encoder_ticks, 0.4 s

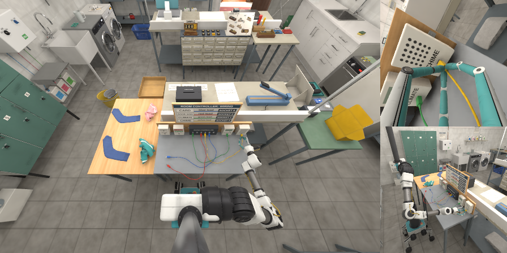R joints -23 42 -1 96 -1 -7 -136, 549 -509 907, 91 -1 -41, -41 1 -91, 3, tips 0 -3 197, 9 6 200, -9 6 200. Torso joints 511. Base. Head 0 60. Camera 35 -10 2019, 50 0 -87, 0 -100 -1
1787,2531,2040,3139,2034,1966,497,3,0,-3,197,9,6,200,-9,6,200,511,0,0,2048,2047,2733

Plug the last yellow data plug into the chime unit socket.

1819,2541,2018,3125,2040,1957,503,0,0,-11,201,6,3,199,-6,3,199,511,0,0,2048,2047,2734
